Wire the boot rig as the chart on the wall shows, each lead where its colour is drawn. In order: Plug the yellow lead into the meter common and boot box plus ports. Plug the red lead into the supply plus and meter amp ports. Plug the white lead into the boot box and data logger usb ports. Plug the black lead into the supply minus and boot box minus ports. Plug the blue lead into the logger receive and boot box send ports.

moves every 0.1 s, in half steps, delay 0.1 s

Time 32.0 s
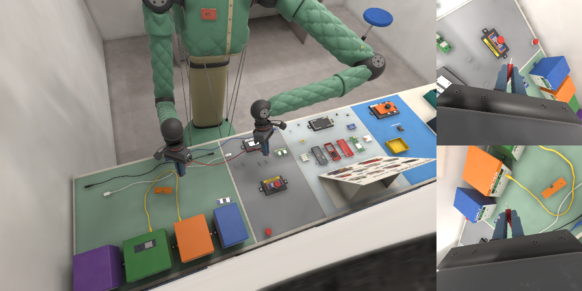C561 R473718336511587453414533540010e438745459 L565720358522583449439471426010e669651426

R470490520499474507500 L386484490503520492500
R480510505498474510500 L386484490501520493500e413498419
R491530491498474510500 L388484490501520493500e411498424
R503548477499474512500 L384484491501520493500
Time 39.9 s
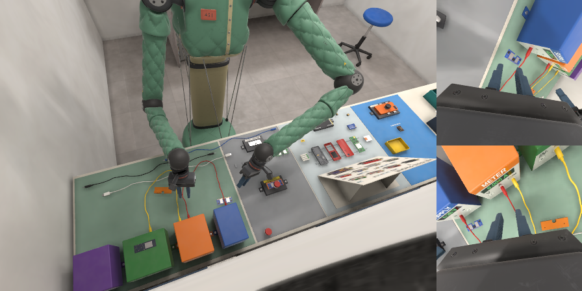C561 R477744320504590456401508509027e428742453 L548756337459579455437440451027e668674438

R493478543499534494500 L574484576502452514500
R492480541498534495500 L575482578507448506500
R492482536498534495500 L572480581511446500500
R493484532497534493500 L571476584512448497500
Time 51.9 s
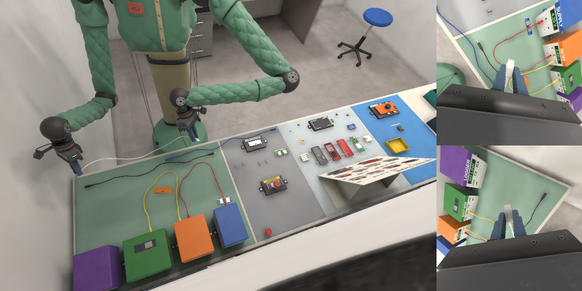C561 R369716331507590456417529547016e359741459 L481720375526587459458472414016e590677431

R500490447497480503500 L408476438498518495500e421494413
R499494445497478503500 L406476437497520493500e423458399
R499496445499478503500 L406476437496520495500e425420389
R501500449500478504500 L406480437498520495500e424406392
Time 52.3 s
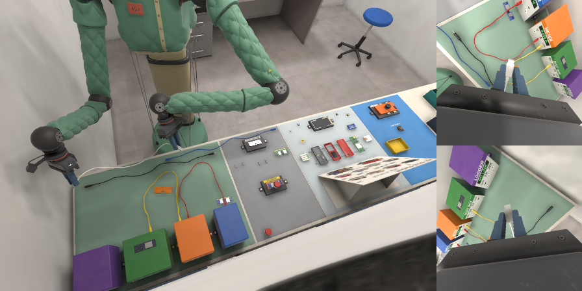C561 R369716320511590457411528535016e354736449 L464716362524585454446472420016e574670411

R503506453498478505500 L406484437500518496500e418434412
R503518459498480505500 L407490441502518495500e416472435
R508530464499480507500 L407494441502518495500
R509540467497482508500 L409496440500518496500
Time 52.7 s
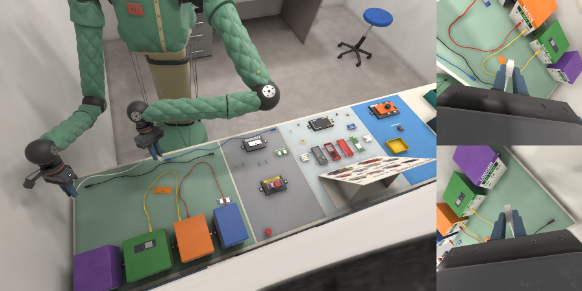C561 R370720310513590458405524521016e351732443 L445715349522585452435476428016e557660395

R510546469497480508500 L406496439500520496500
R511552471498480510500 L409496440502520495500
R511552471498482510500 L408496438502518495500
R511552471498482510500 L410498438503518497500
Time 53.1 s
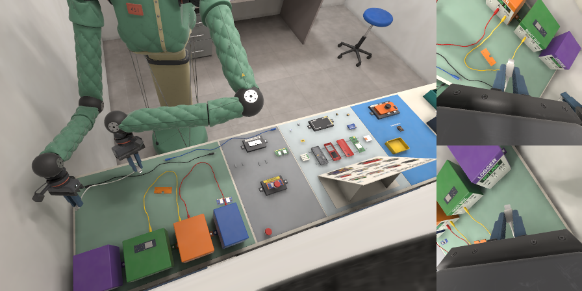C561 R371732303513590459402517507016e348731442 L425715335519585450425480437016e538657386

R511550471499482507500 L415502440503518497500
R513550470500480509500 L431516439503520497500
R511548471498480510500 L452534443505518496500
R513548470498480510500 L478556442506518495500e453522499
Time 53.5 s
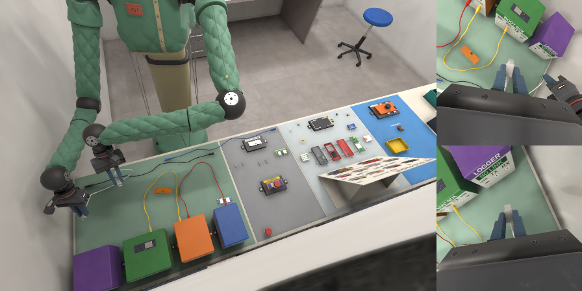C561 R373743296513591460401511493016e347728439 L409719322515586451417485447016e522655382

R513550470498482510500 L497574440508518494500e460532505
R513550470498482510500 L510586440509518496500
R511548471499482507500 L514590443509516496500
R511546471499484507500 L514590443511516495500
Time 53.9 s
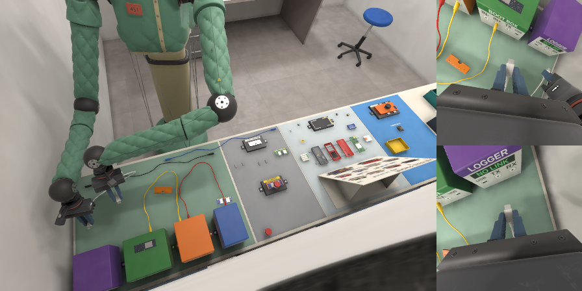C561 R376756288512591461403504478016e347725434 L409739307513589456409492459016e516660382

R511546471499486507500 L514592443511516495500
R511542471498490505500 L516588442509516496500
R511538471499494503500 L516588444509516496500
R511532471 L518580443507512497500
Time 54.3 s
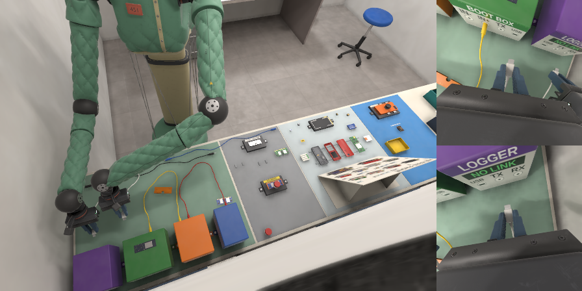C561 R377765282512592462404501472016e350723429 L411756295512591461405498468016e506666384

R512520473 L518568448504506498500
R512512477 L519550454502504499500
R510504482 L517532466
R506498489 L512514479
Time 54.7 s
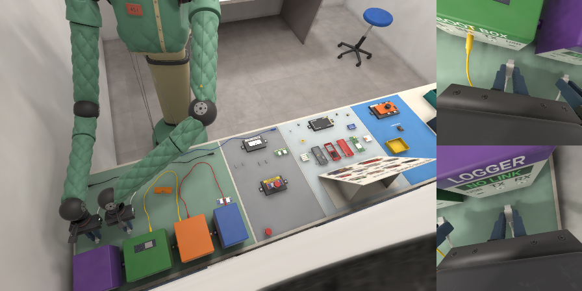C561 R379769277512592462404500471016e353720424 L414767285511592462404500471016e497670385

R504496494 L510504489
L505498496
hold
hold
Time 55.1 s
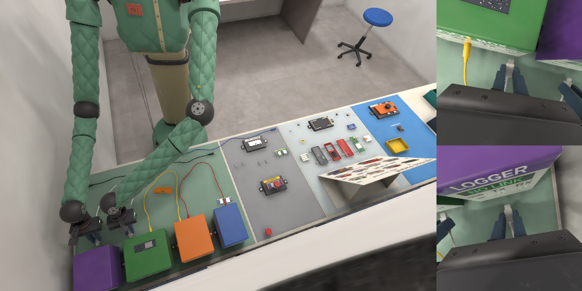C561 R379769276512592462404500472016e354719423 L415768283511592462404500471016e496670385

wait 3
R503492503 L504494505
R504492505
hold
hold
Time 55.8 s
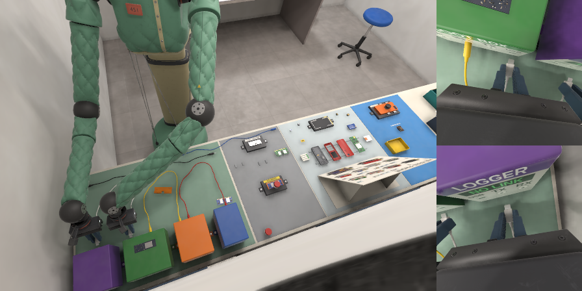C561 R380769276512592462404500472016e354719423 L415768283511592462404500471016e496670385

hold
L504496498503500501500
L505498496505500502500
L506498493508500503500
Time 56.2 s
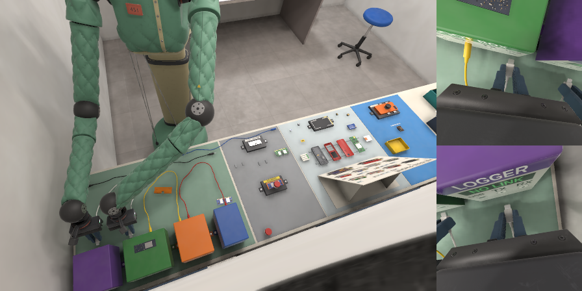C561 R380769276512592462404500472016e354719423 L415768282511593464404500471016e495670385

L507498490507500501500
L508496488
L509496487
L509494485
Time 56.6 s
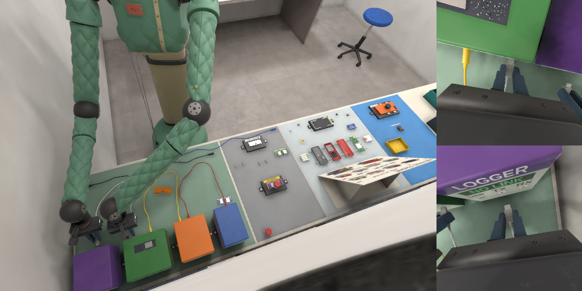C561 R380769276512592462404500472016e354719423 L416769280510594467404500471016e492670385

L511496480
L511496480
L509496481498500501500
L509496485
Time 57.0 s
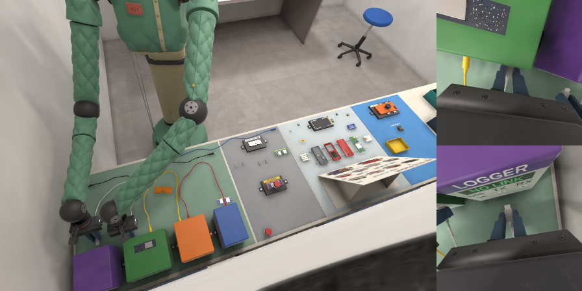C561 R380768276512592462404500472016e354719423 L417769278510595469404501471016e489670386

hold
hold
L505496496
L502496505
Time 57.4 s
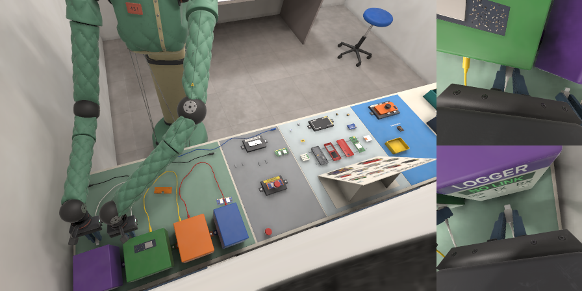C561 R380769276512592462404501472016e354719423 L417769278510595469404501471016e489670386

L501496508
R502494504
hold
hold
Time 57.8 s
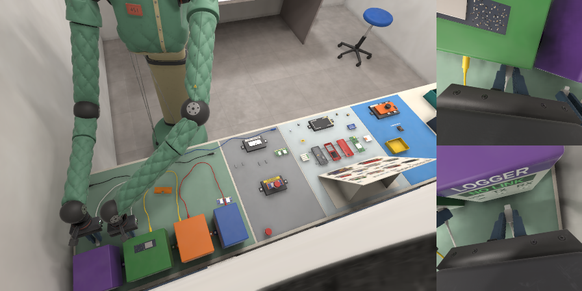C561 R380769275512592462404500472016e354719423 L417769278510594467404500471016e491670385

L501496506500500500516
hold
hold
hold
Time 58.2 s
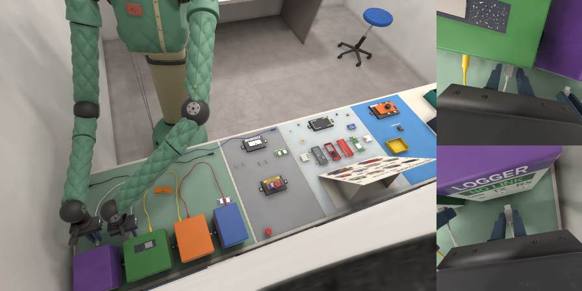C561 R380769276512592462404500472016e354719423 L417769278510594467404500471032e491670385

hold
hold
L501490506
L502482510
R506494504 L507472516498498501500
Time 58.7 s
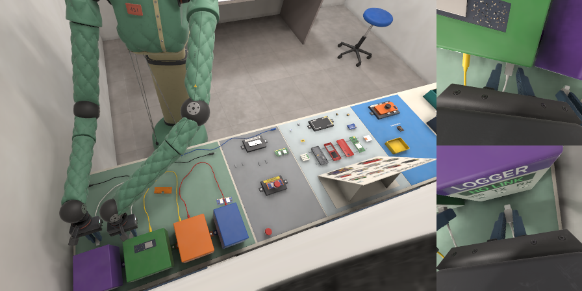C561 R380769276512592462404501472016e354719423 L416767279510594468404500471032e493669385

R513494505 L514466526499494503500e520504500
R526496508498498501500 L527464540500488504500
R535496508 L538466551498482505500
R541496508 L552470556496478506500
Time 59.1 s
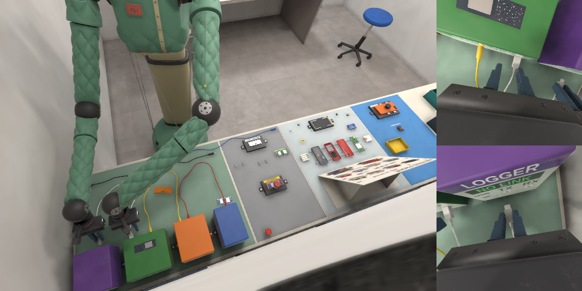C561 R384769277512591461404500471016e355720424 L421761286510594467407497463032e507668384

R543496507 L556476560497474508500
R537496505 L553482559499476507500
R524496500 L544488553499480507500
R512496497 L533494538498484505500
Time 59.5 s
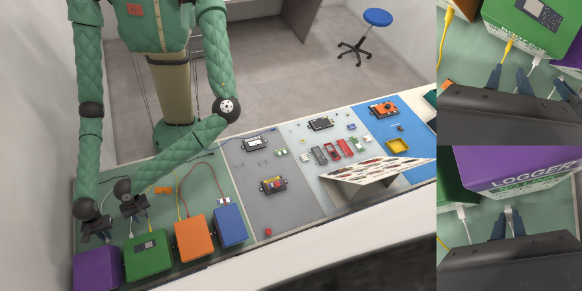C561 R392769277512591461404500471016e359721424 L433757299511594467416491447032e525668387

R507498497 L522496525499490503500
R504496498 L508496514
hold
hold
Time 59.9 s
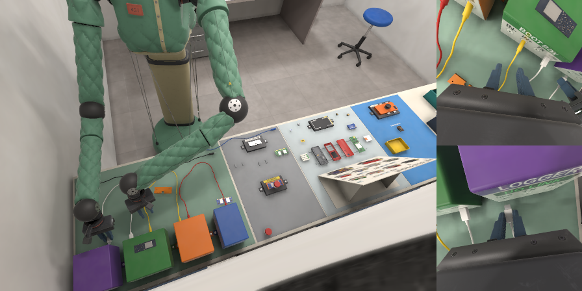C561 R392769276512591461404500471016e360720423 L435757301511594467417490445032e529668388

hold
R501496497
R503496492
R506496489498500501500
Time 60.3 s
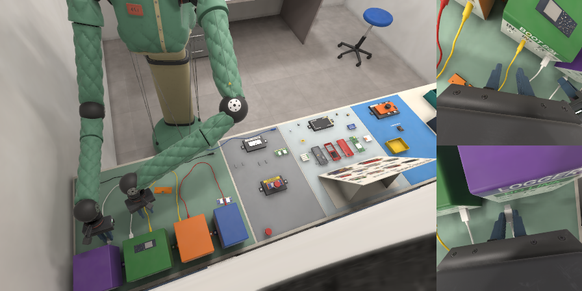C561 R392769275512591461404500471016e360719422 L435757301511594467417490445032e529668388

R505496487 L501498502
R505496487
R505496487
R506494484
